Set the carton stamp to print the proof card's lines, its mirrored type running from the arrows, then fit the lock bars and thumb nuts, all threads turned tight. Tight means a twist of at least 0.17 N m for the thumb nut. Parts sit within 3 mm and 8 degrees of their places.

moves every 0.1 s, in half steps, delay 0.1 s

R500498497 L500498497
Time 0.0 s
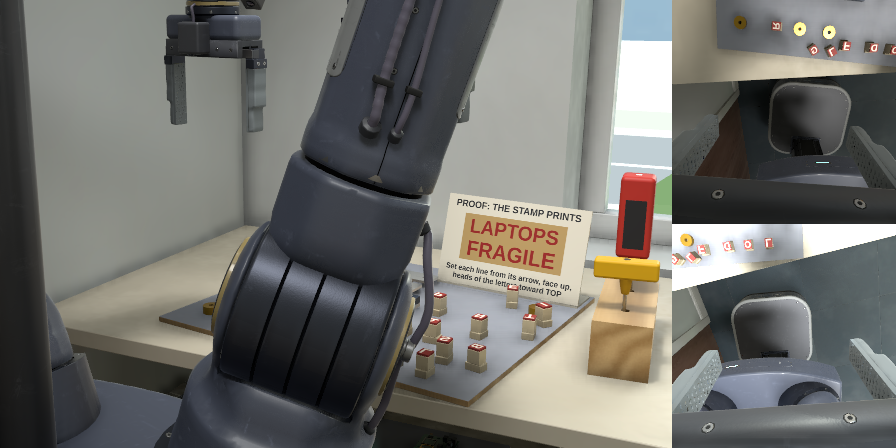C514 R517524464500600500584500445110e523468386 L464533511500600500584500445110e400468466

B500500498
B500501493
R498500499 L498500499 B499502485
B498503477
B498504469
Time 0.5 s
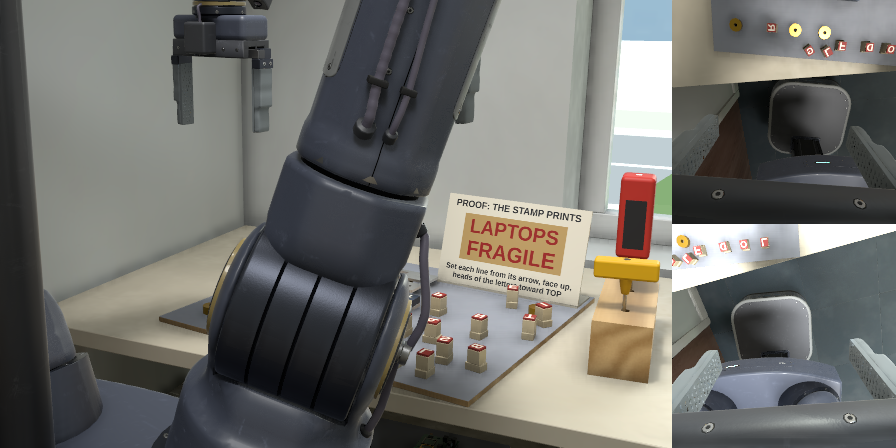C514 R518524462500600500582500443110e523468384 L466533511500600500582500443110e401468467

B498505463
B498507455
B497508449
B497508442
B497508437
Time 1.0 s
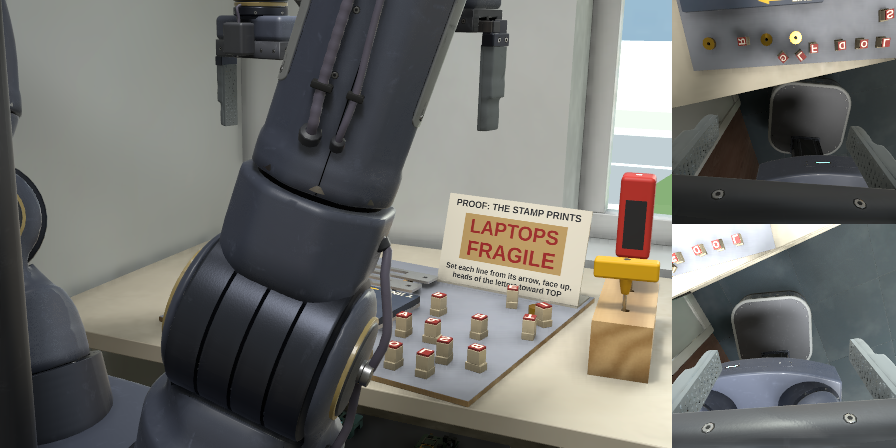C514 R523524451500600500572500431110e516468374 L479533507500600500572500431110e407468474

B497510430
B497511428
B496511423
B496511419
B496512415
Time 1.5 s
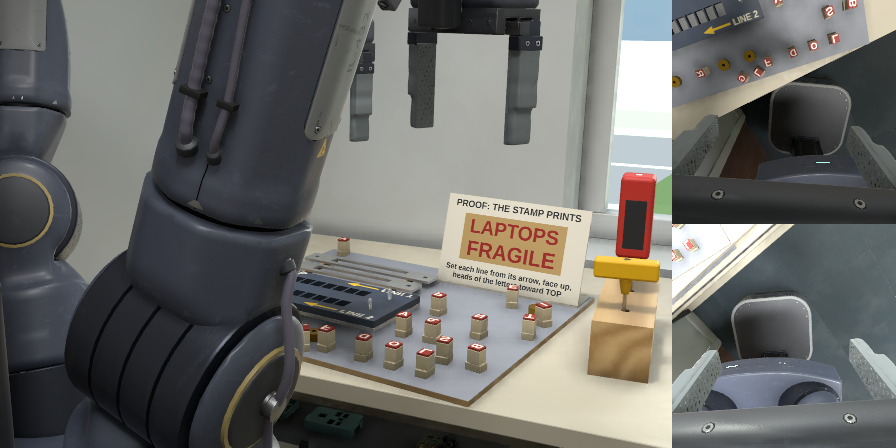C514 R528524431500600500552500415110e503468359 L500533497500600500552500415110e422468483

B496512413
B496512413
B496512414
B496513411
B496512413
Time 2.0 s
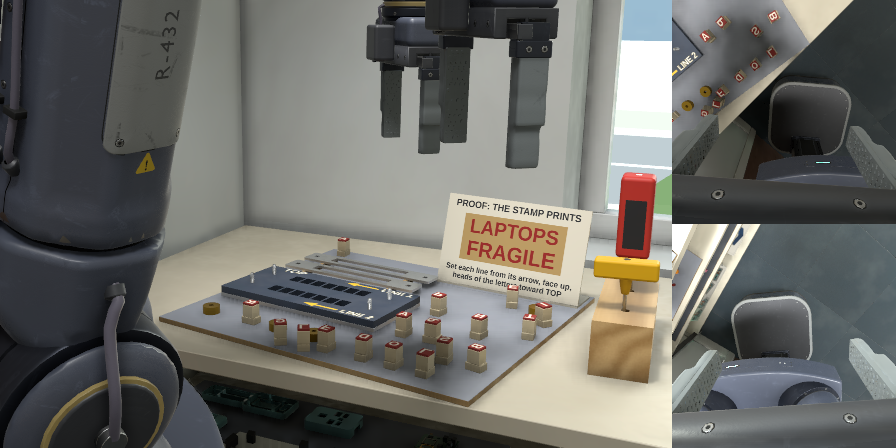C514 R527524406500600500523500403110e481468346 L521533477500600500523500403110e442468489

B496512415
B496512415
B496512420
B496511423
B496510425
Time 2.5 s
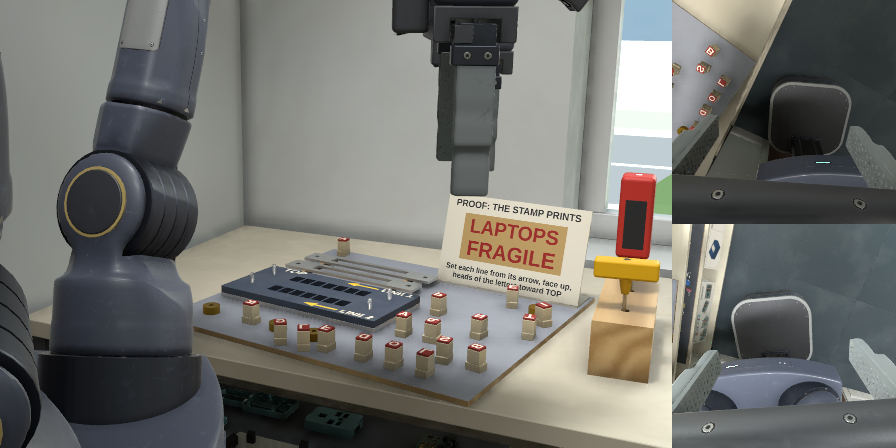C514 R519524384500600500493500400110e457468341 L535533454500600500493500400110e462468488

B496509432
B497509437
L497498500 B497508442
B497507449
B498507455
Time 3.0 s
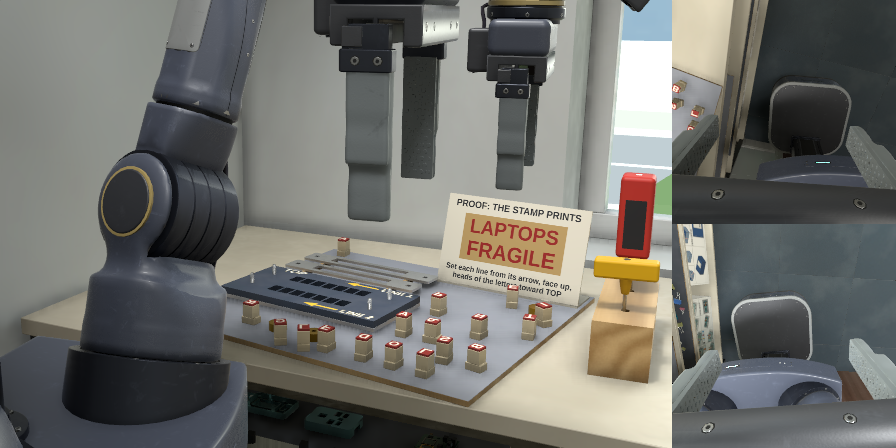C514 R508524369500600500470500405110e436468341 L540533433500600500470500405110e478468483

B498506462
B498504468
B499503476
B500502484
B500501491
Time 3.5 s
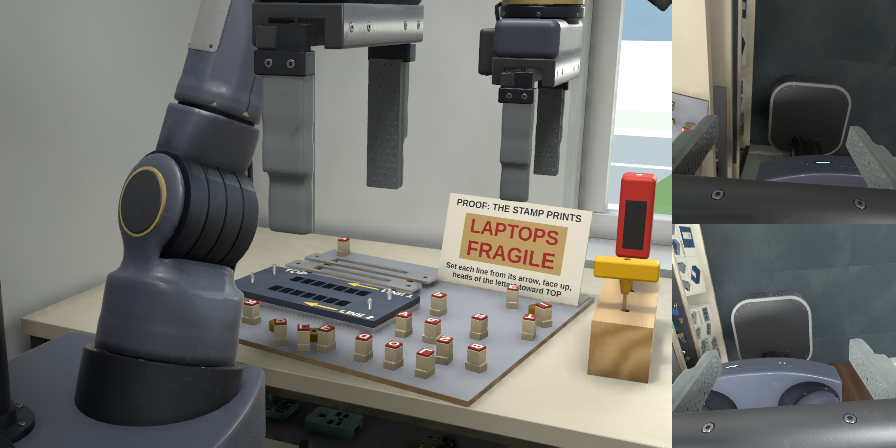C514 R501524362500600500459500409110e426468344 L540533422500600500459500409110e486468479

hold
hold
hold
hold
L494504513500496500460
L490510528500490500460
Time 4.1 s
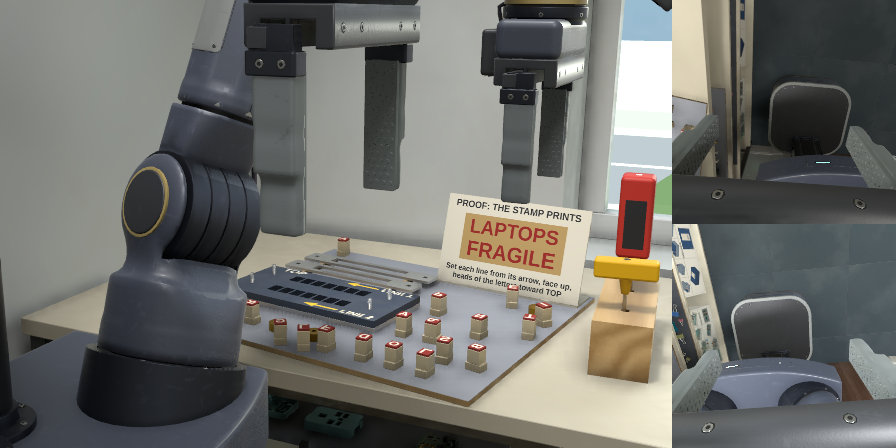C514 R501524362500600500458500409110e425468344 L540533421500600500458500409110e487468478

L482520553500482500460
L473530576500474500460
L465538598500466500460
L463544610500462500460
L461548618500458500470
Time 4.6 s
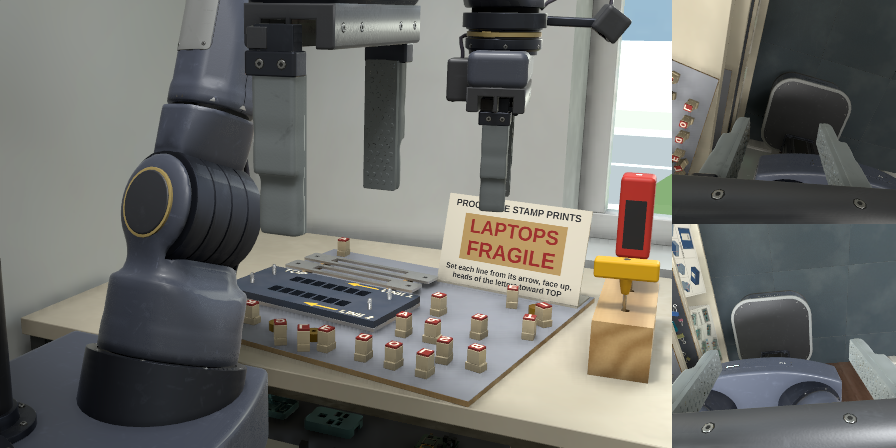C514 R501524362500600500458500409110e425468344 L534541440500600500479500402050e477468487

L459548617500458500500
L459546617501460498500
L459548617501460498500
L460548616502460501500
L459548617502458501500
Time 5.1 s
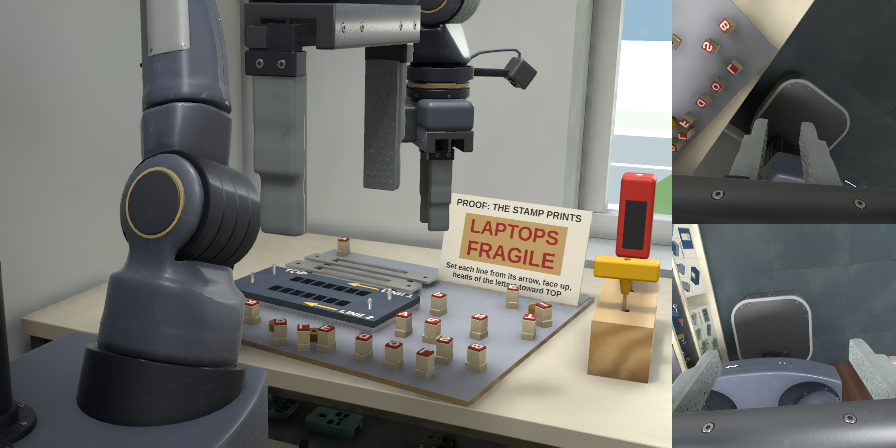C514 R501524362500600500458500409110e425468344 L525554470500600499515499401027e457472498

L459546617500458500500
L462546614501460498500
L465542607503464500500
L470536592502468501500
L479524563502478501500
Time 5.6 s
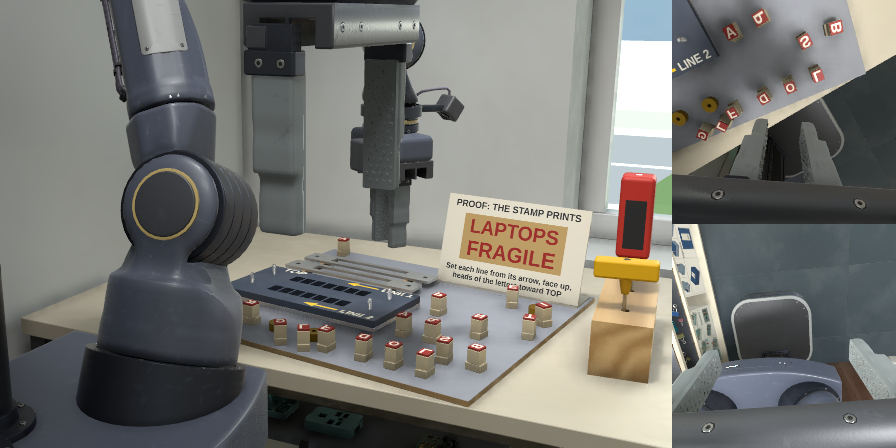C514 R501524362500600500458500409110e425468344 L515566499500600499549499413027e445473496

L488514539503486500500
L495506519
hold
L497498500500500500500
L498498499
L498500499
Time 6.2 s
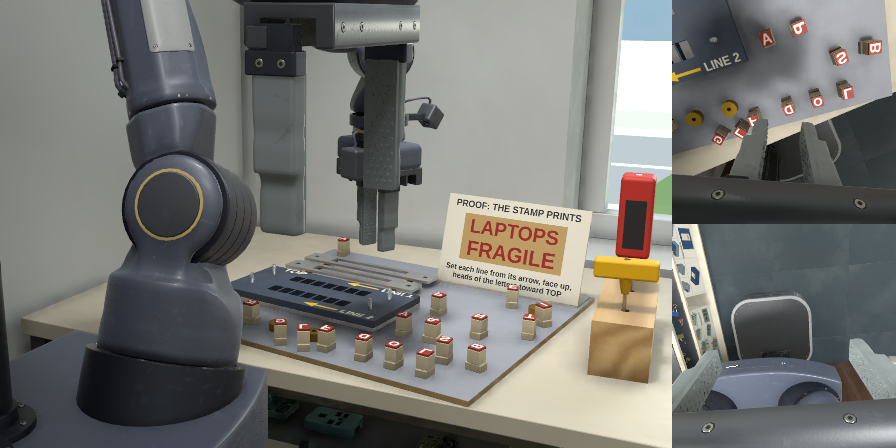C514 R501524362500600500458500409110e425468344 L513569506500600500557500418027e446472494

L493506499500506500500
L483514501500512500500e488506508
L468528504500522500500
L454542505500534500500
L438558505500544500500
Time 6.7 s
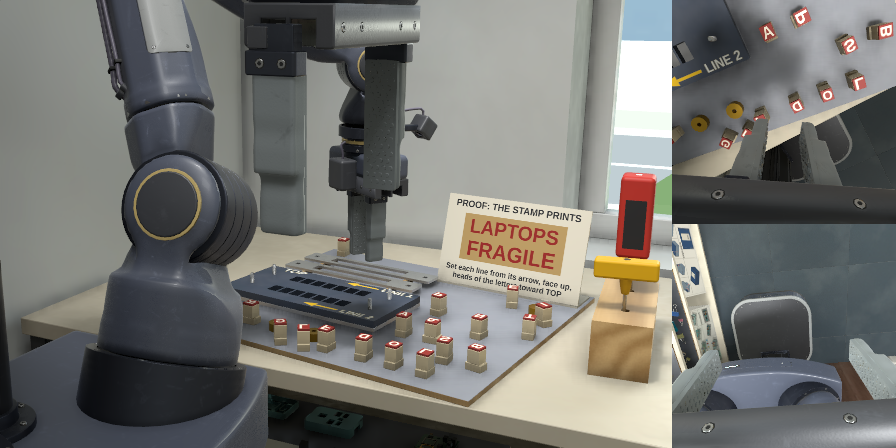C514 R501524362500600500458500409110e425468344 L508573507500600500547500411027e444473495

L430566506500550500500
L431562507500548500500
L444550505500540500500
L461536503501528498500
L475522502501518498500e489508507
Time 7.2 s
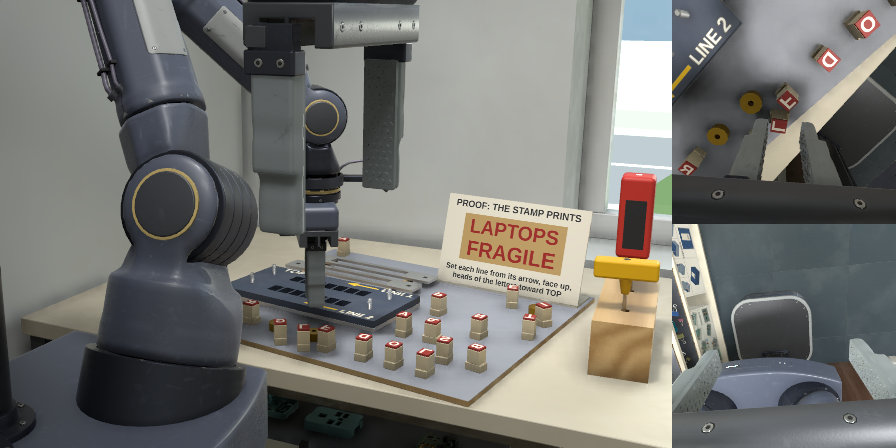C514 R501524362500600500458500409110e425468344 L493588509500600499509499400027e438475497

L489508501502508501500e493504505
L496502499e500502503
Le503500500
hold
hold
L499506502
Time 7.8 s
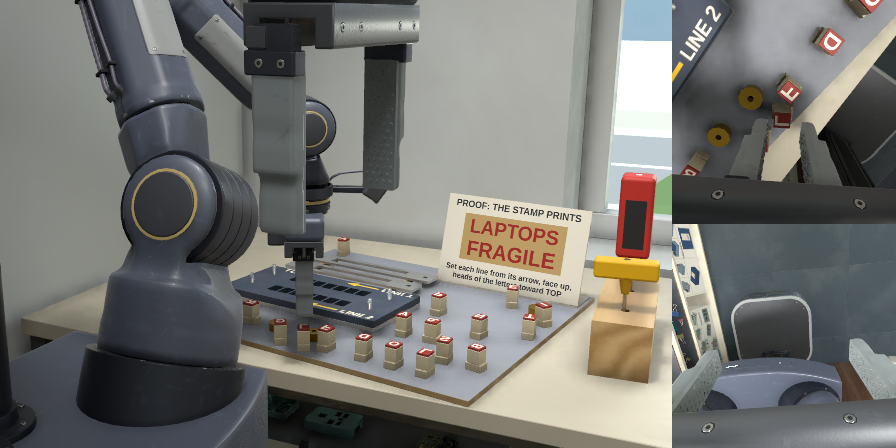C514 R501524362500600500458500409110e425468344 L490590509500600500503500400027e436476498

L497516503500498500500
L497530500
L497536500
L500532500
L500522500500500500480
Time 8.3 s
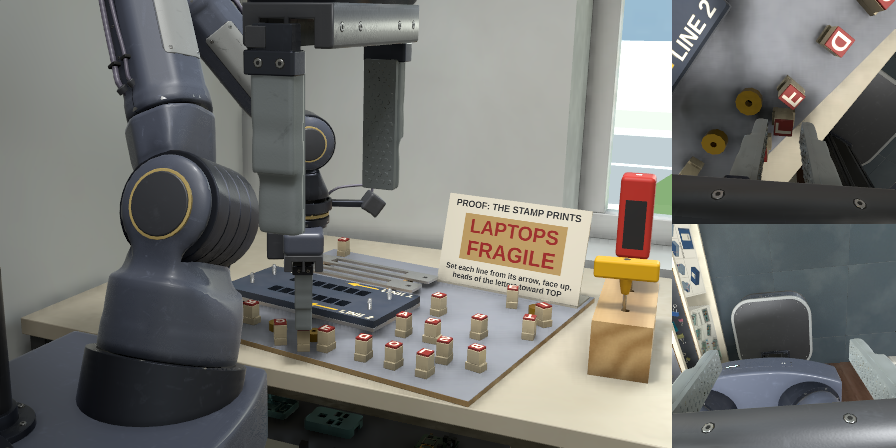C514 R501524362500600500458500409110e425468344 L490596509500600500504500400027e444475499

L498512499
L497506500
hold
hold
hold
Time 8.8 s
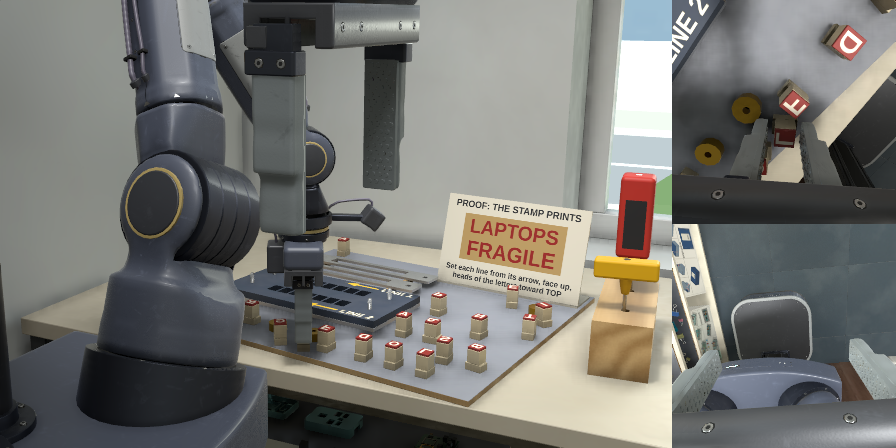C514 R501524362500600500458500409110e425468344 L490599509500600500504500400027e450474501

hold
hold
hold
L498488499501488498500
L498472499501472498500
L498448499500448500500
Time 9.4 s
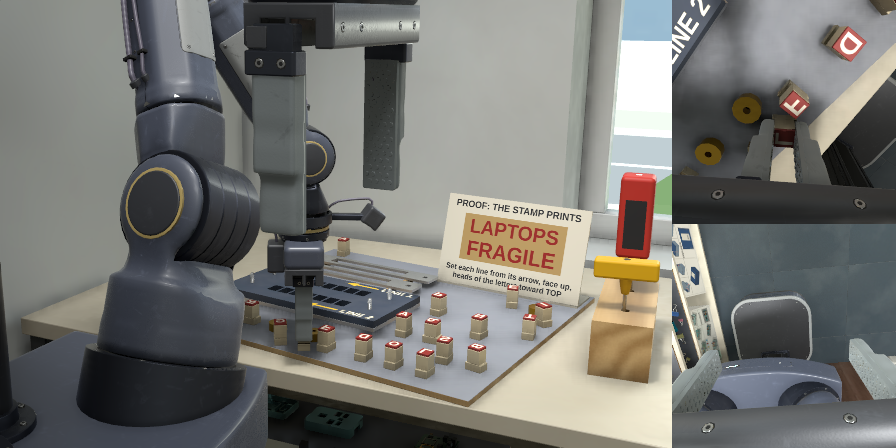C514 R501524362500600500458500409110e425468344 L490599509500600500507500400016e449474500

L500432503500428500500e434498458
L511440527500408500500e473492467
L525460560498392499500
L540482586497384500500
L547494600500382500500
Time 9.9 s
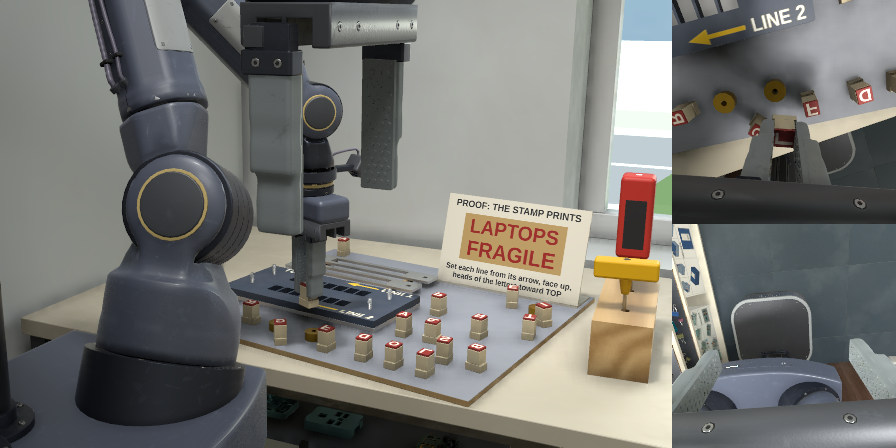C514 R501524362500600500458500409110e425467344 L492586515500600500569500428016e443471491

L542500590500400500500
L532498574503420500500
L527496562503432500500e649512468
L528498566501428498500e649530478
L537502581501410498500e645552501
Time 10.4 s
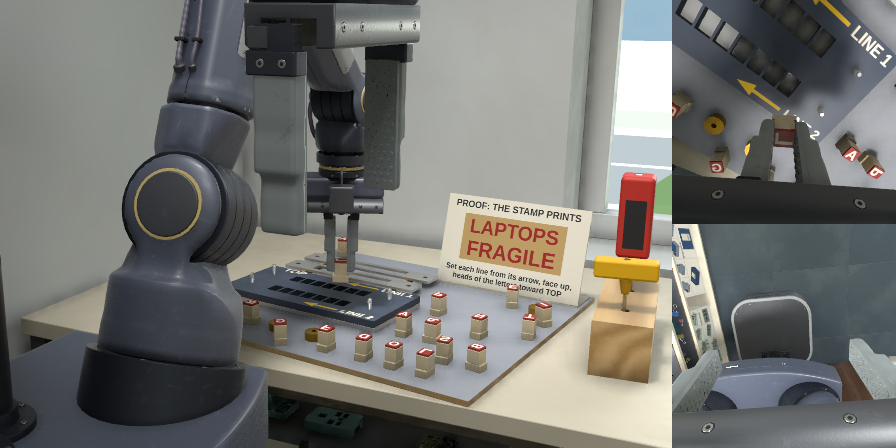C514 R501524362500600500458500409110e425468344 L503584536499600500600501504016e481469487

L539508585501398498500e628564519
L528528557501408498500e597562524
L511542525500428497500
L500538506501448498500
L497526500501466498500
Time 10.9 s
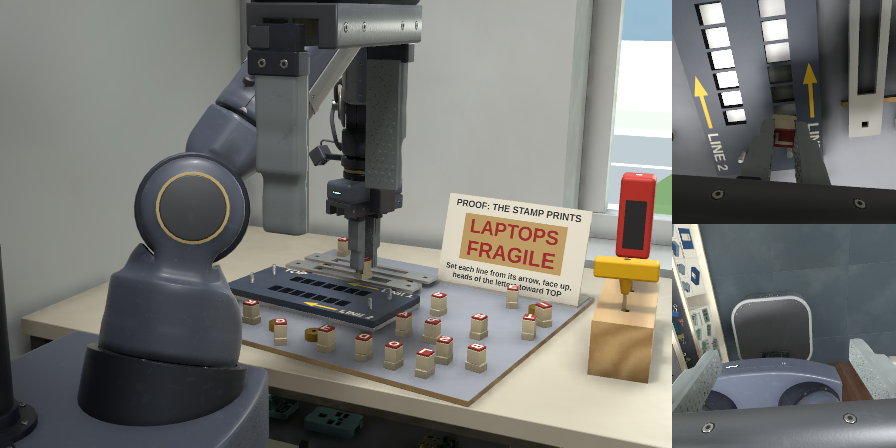C514 R501524362500600500458500409110e425468344 L510590552500600500568501574016e511484490

L498512499500484500500
hold
L498498499500500500500
L497498497
hold
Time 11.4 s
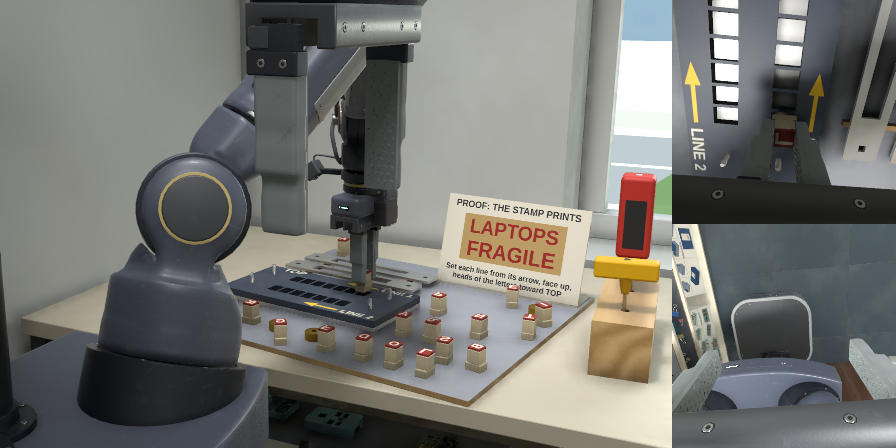C514 R501524362500600500458500409110e425468344 L510594552500600500555500583016e514486491

L496500499
L497504497
L497508497
L498508499
L497508500
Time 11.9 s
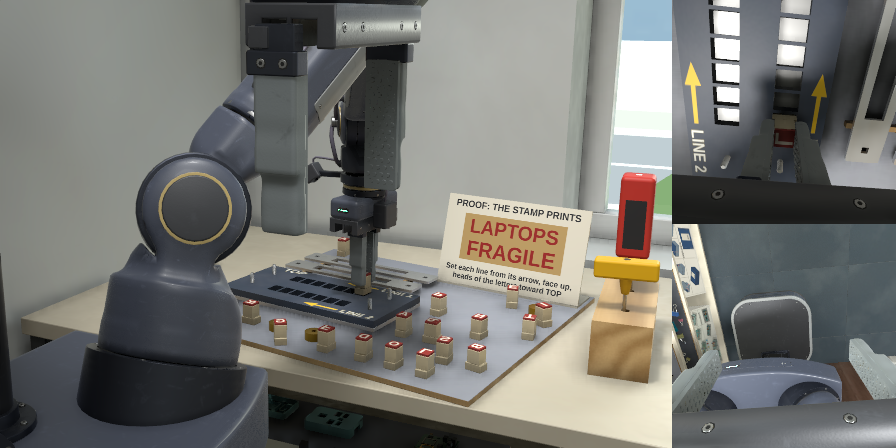C514 R501524362500600500458500409110e425468344 L510595552500600500555500583016e514487492

L497508500
L497510497
L498508499
hold
hold
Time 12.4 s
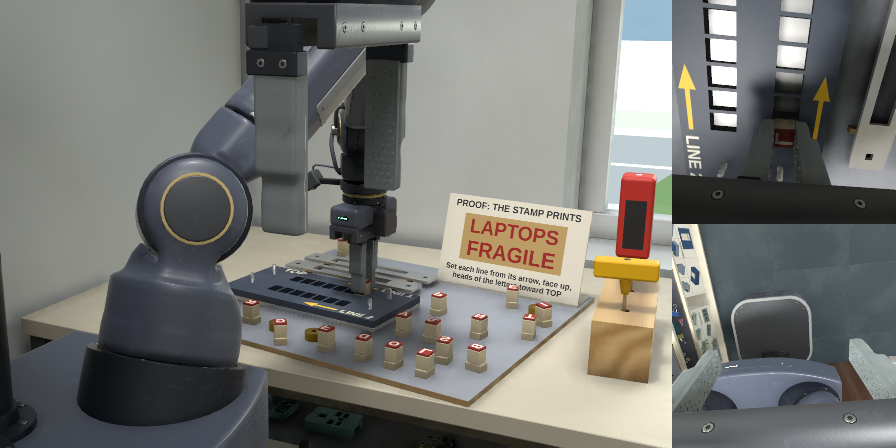C514 R501524362500600500458500409110e425468344 L510597552500600500555500583016e515488493

L497502500500500500511
hold
hold
L498500499
hold
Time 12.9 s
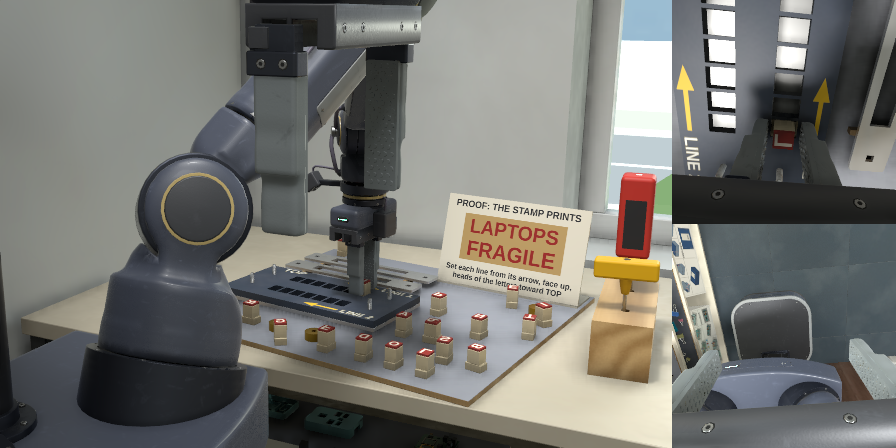C514 R501524362500600500458500409110e425468344 L510598552500600500555500583027e515489493

L498488499
L498474499
L502458486
L510444466501496498500
L525456432501494498500
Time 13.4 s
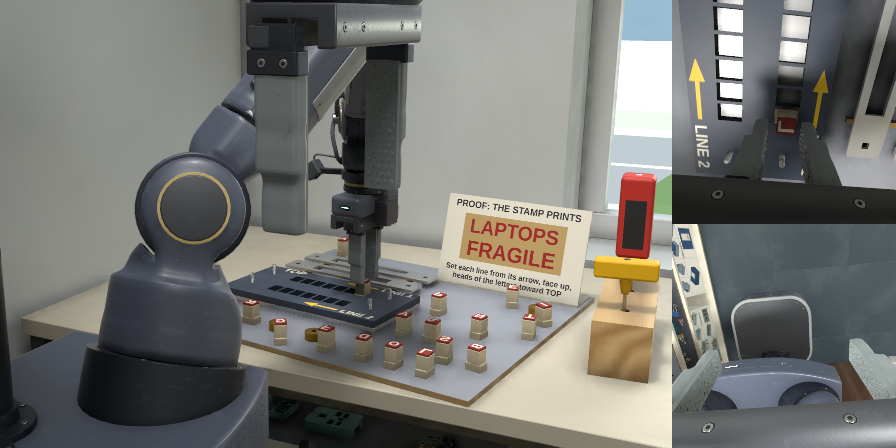C514 R501524362500600500458500409110e425468344 L511592551500600500555500583027e513486491

L539484400500490500500e483464423
L546506390499490502500e499480423
L541510398500490500500e502488429
L529508425e502492447
L517506452498496499500e501496467
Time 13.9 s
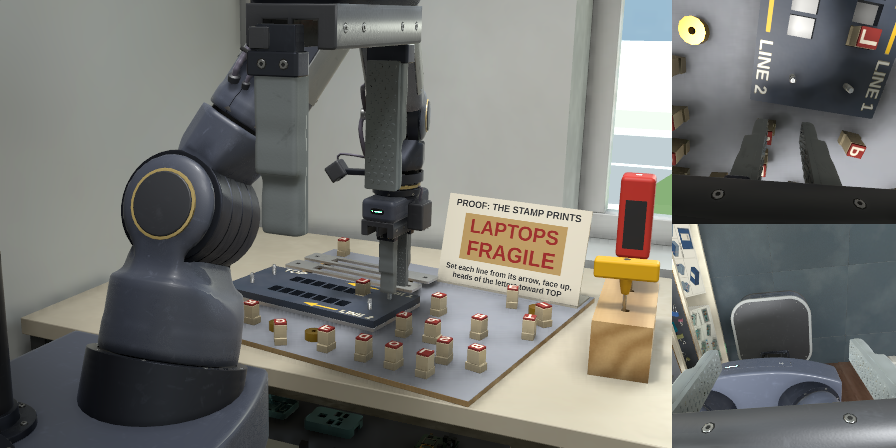C514 R501524362500600500458500409110e425468344 L521590527500600501548499588027e509477473

L508504475e500500484
Le500500494
L500498497500500500500
hold
hold
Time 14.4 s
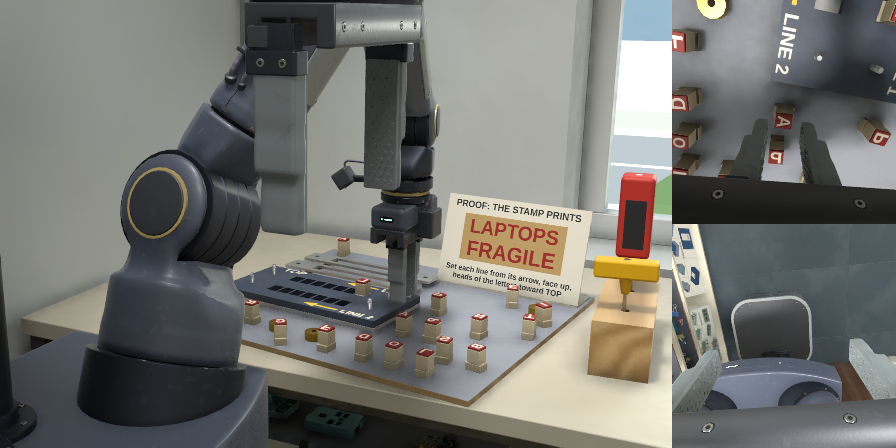C514 R501524362500600500458500409110e425468344 L523590522500600500547500588027e509477468

L497504500500502500500
L497512500500506500500
L497524500500510500500
L497534500500510500500
L497534500500508500500
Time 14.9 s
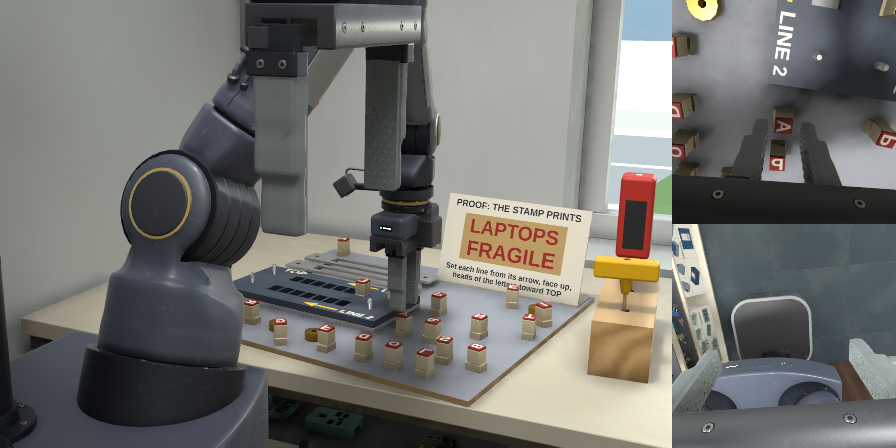C514 R501524362500600500458500409110e425468344 L523594522500600500551500586027e510478470

L497528500500504500480
L497516500
L497506500
hold
hold
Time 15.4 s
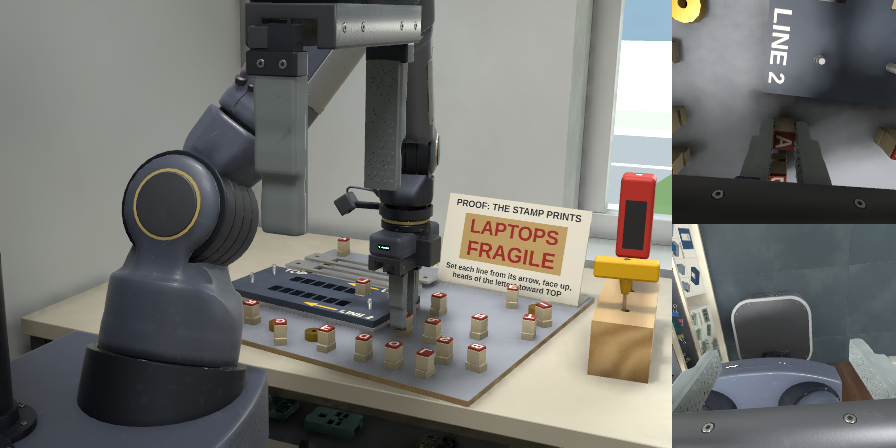C514 R501524362500600500458500409110e425468344 L523600522500600500553500585016e514481473

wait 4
L496498499
hold
hold
hold
L498486499
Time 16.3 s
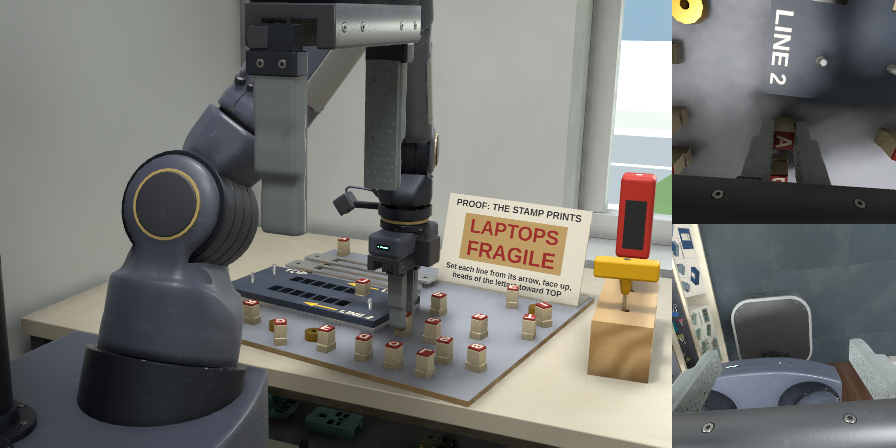C514 R501524362500600500458500409110e425468344 L522599522500600500553500585016e514480473

L497468500
L496442502
L491426511
L474436546
L455460582500502500500
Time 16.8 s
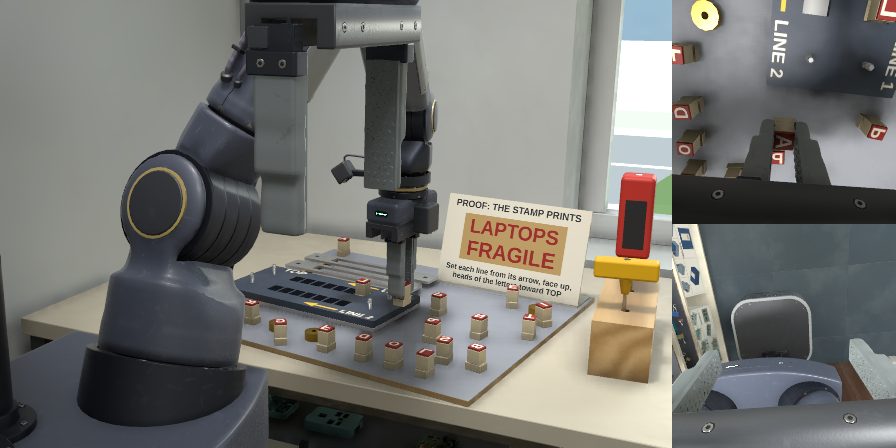C514 R501524362500600500458500409110e425468344 L521587524500600500553500585016e507475469

L441478607
L440488612500502500500
L443494606500502500500
L450502591500502500500
L469526552
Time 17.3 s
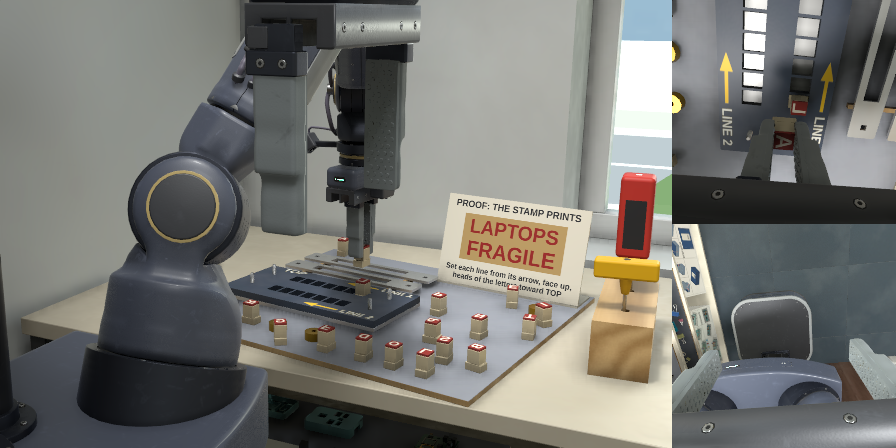C514 R501524362500600500458500409110e425468344 L508583550500600499555501584016e506478485

L486550522
L496552502
L498536499
L497516497
hold
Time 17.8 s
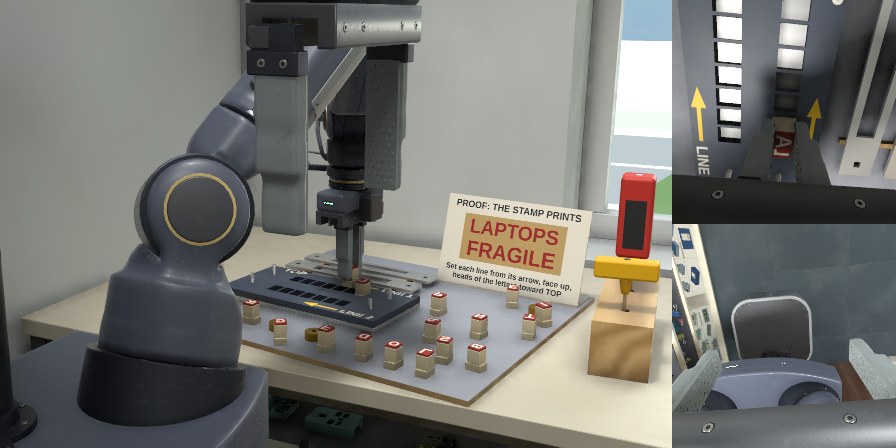C514 R501524362500600500458500409110e425468344 L505593555500600500555500583016e511486494

hold
hold
L500500500
L500502500
L500504500500502500500
L498506499
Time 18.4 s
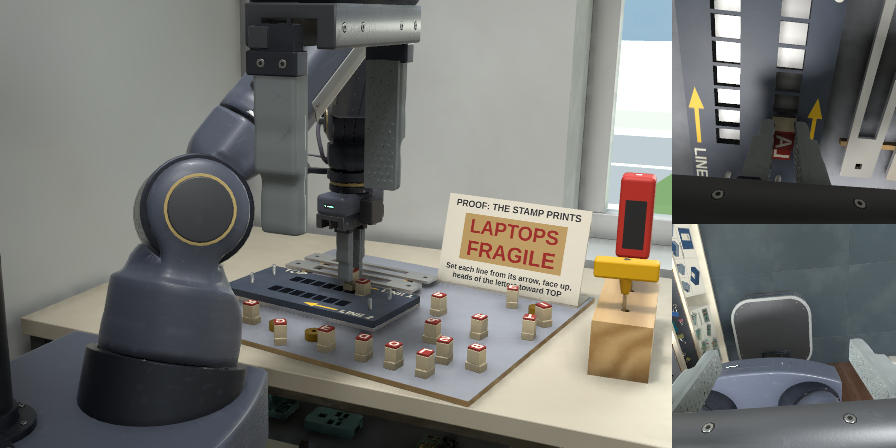C514 R501524362500600500458500409110e425468344 L506594555500600500555500583016e512486495

L497508500
L496510499
L498510499
L498508499
L498506499
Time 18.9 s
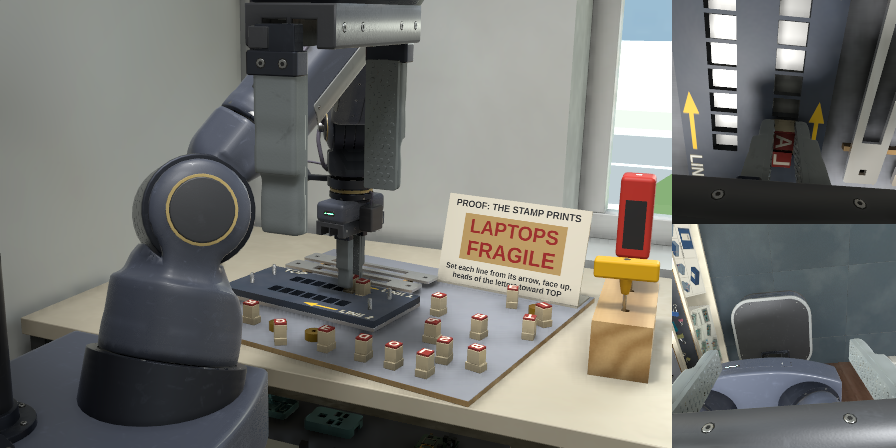C514 R501524362500600500458500409110e425468344 L506597555500600500556500583016e513488496

hold
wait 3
L498498499500500500511
hold
hold
hold
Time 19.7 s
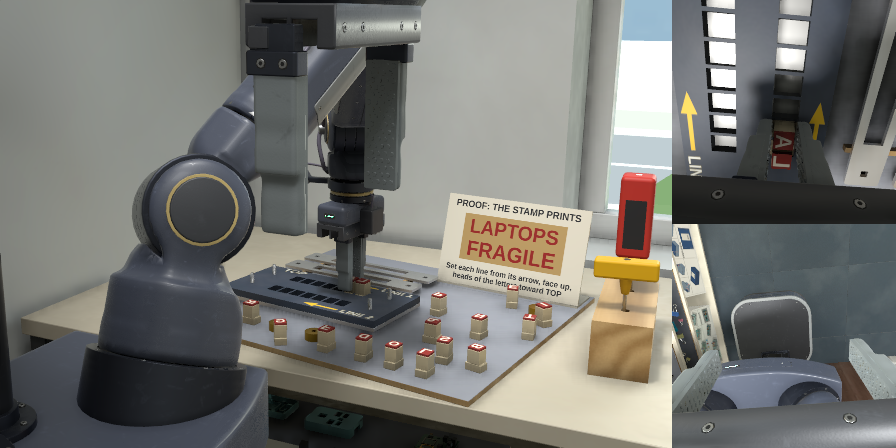C514 R501524362500600500458500409110e425468344 L506598555500600500556500583026e513488496

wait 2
L497492500
L497480500
L505462488501512498500
L517444470501532498500
L534450440500562500500
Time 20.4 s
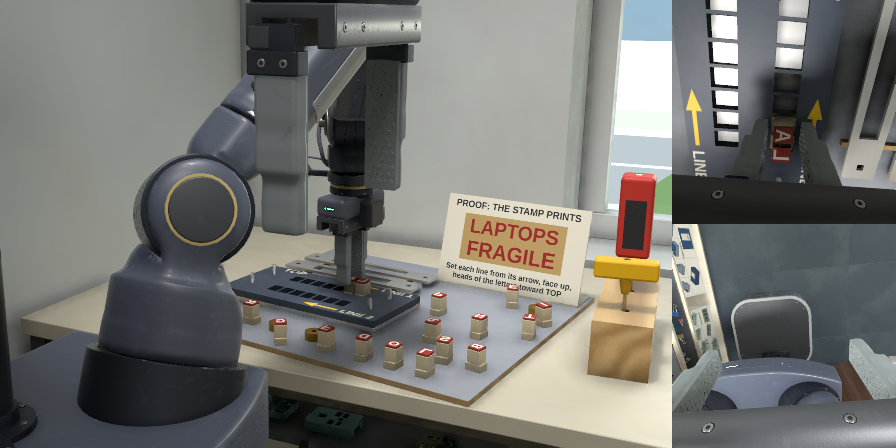C514 R501524362500600500458500409110e425468344 L506594555500600500558500581027e511486494

L553478412499592502500e450450450
L569500393500612500500e452460457
L571508390500618500500
L567508395500612500500
L558508405500600500500
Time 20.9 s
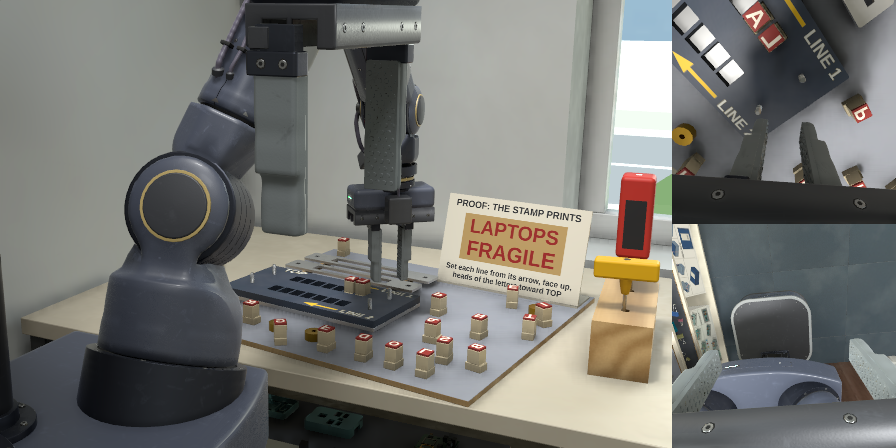C514 R501524362500600500458500409110e425468344 L520589533500600500599500513027e498474483

L546506426500576500500
L531502448498552499500
L516500472498528499500
L505500488500512500500
hold
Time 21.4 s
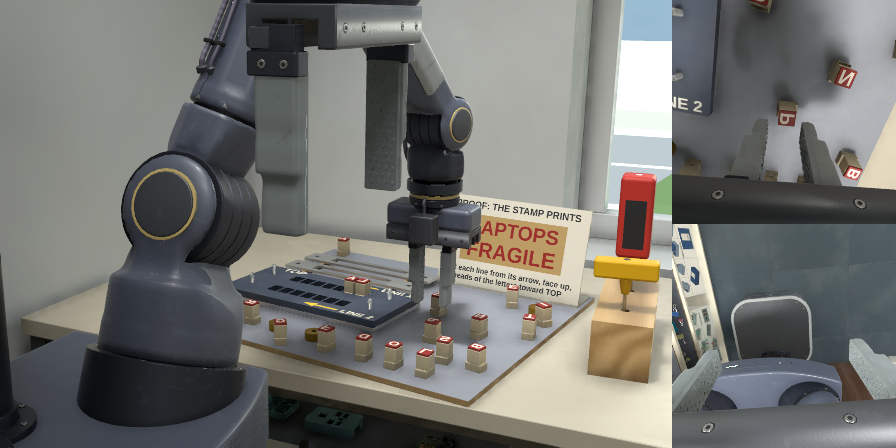C514 R501524362500600500458500409110e425468344 L531590516500600500589500453027e495471481

L497498500
hold
L499502502
L499512502
L499522502
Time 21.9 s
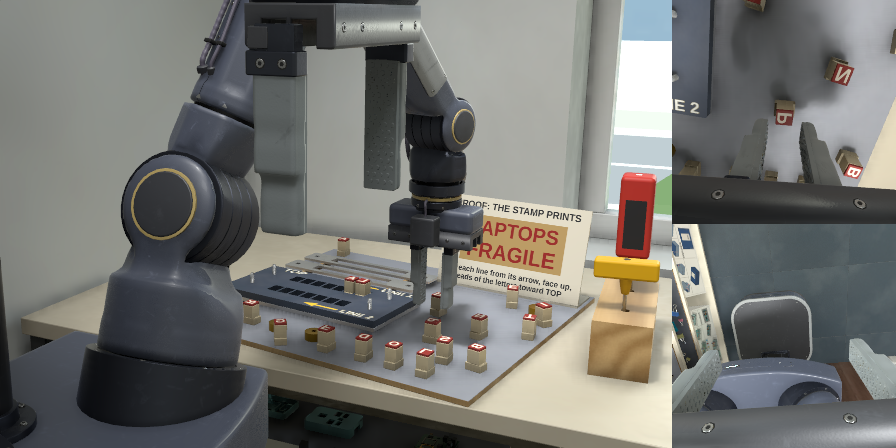C514 R501524362500600500458500409110e425468344 L532591516500600500588500452027e495472480

L497532500
L498534499
L498528499
L497516500498500499480
L497508500
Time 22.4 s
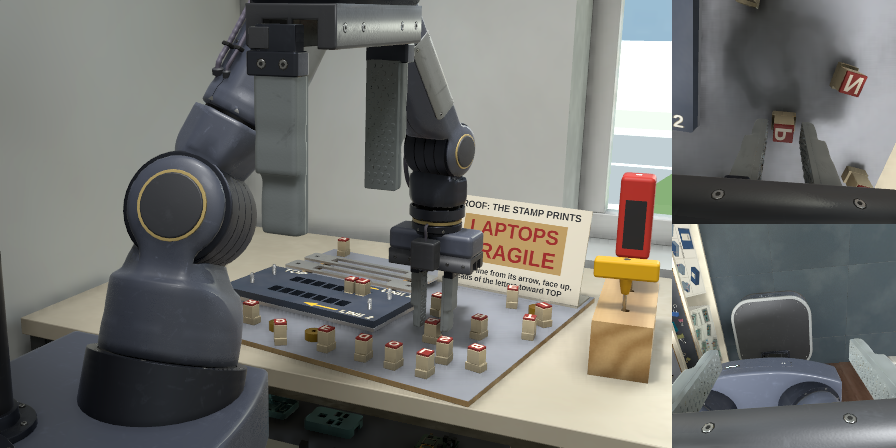C514 R501524362500600500458500409110e425468344 L532599516500600500588500452027e503475481

hold
L498500499
hold
hold
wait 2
L497486500
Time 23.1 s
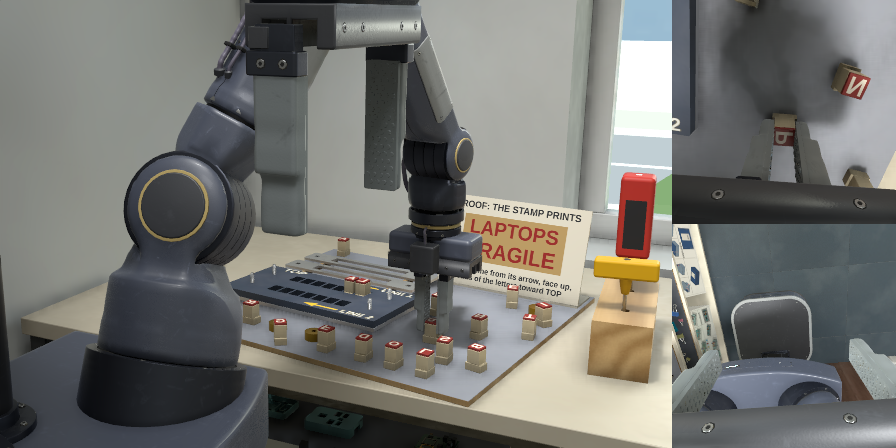C514 R501524362500600500458500409110e425468344 L532599516500600500588500452016e504476481

L497470500
L496442502500504500500
L489424509500512500500
L469438540500544500500
L448462571500578500500
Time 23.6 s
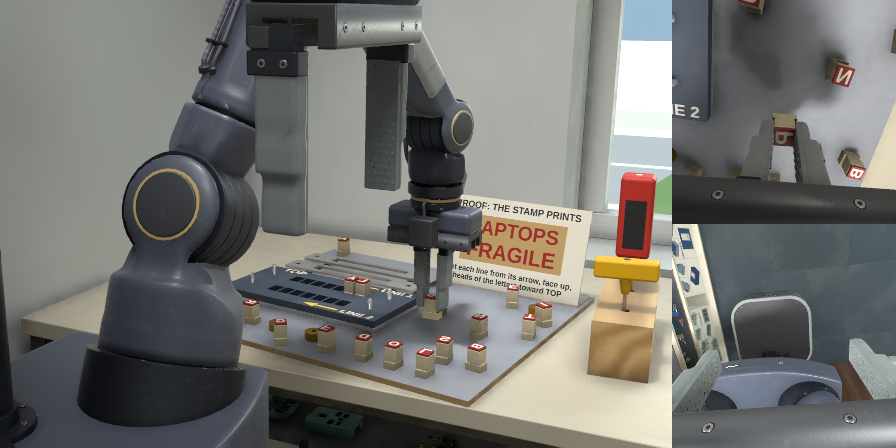C514 R501524362500600500458500409110e425468344 L531589516500600500586499449016e493471482

L436482585502594501500
L436490585502596501500
L439494579502592501500
L440494580500592500500
L439494582500592500500
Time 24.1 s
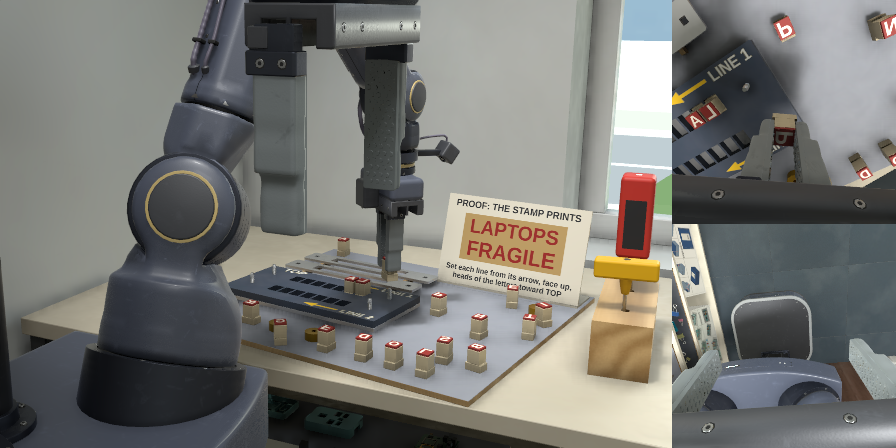C514 R501524362500600500458500409110e425468344 L517584536500600500527500404016e487471488

L439496582501594498500
L439498582501594498500
L449514567503578500500
L472542537502542501500
L489554509502516501500
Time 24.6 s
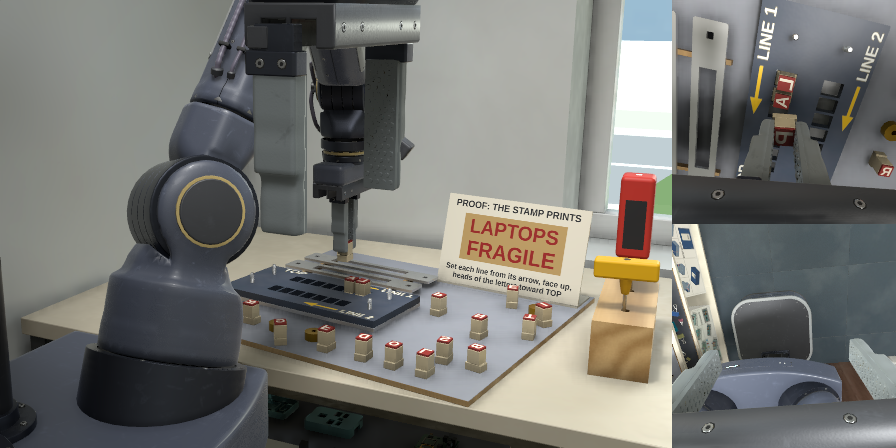C514 R501524362500600500458500409110e425468344 L502584557500600500451500413016e493477496

L497546500
L498526499
hold
hold
hold
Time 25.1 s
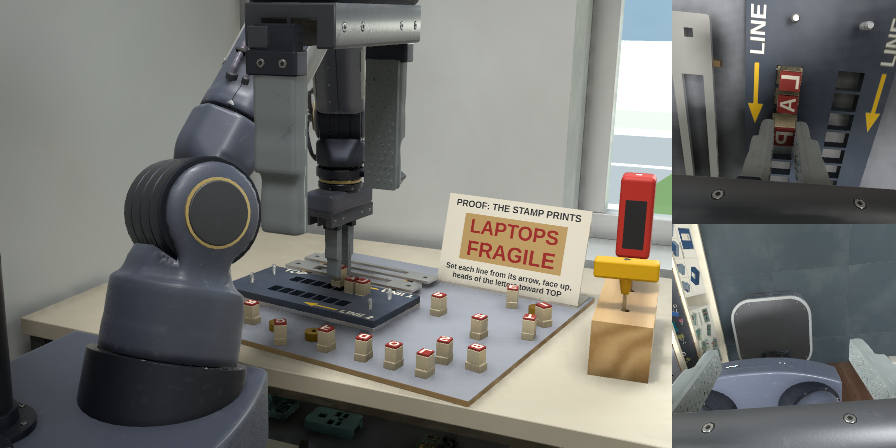C514 R501524362500600500458500409110e425468344 L501594558500600500445500417016e498481501

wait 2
L498502499
L500504497
L498506496
L500508497
L498510499
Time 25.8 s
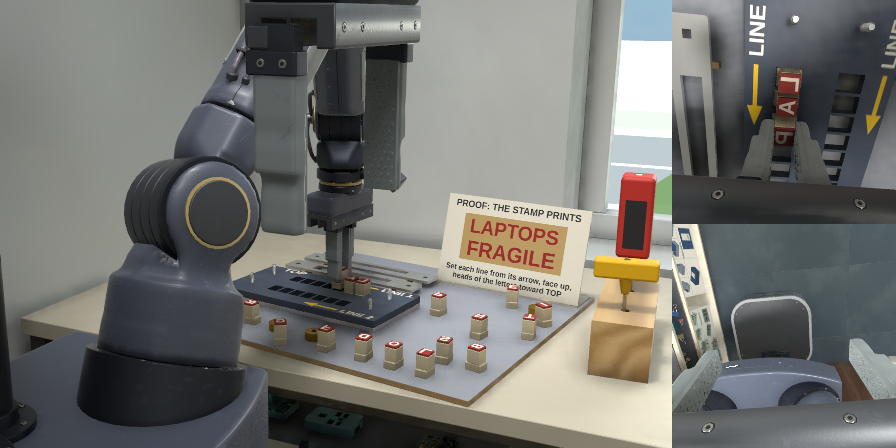C514 R501524362500600500458500409110e425468344 L502595558500600500445500417016e499482501

L497510500
L496508499
L497508497
hold
hold
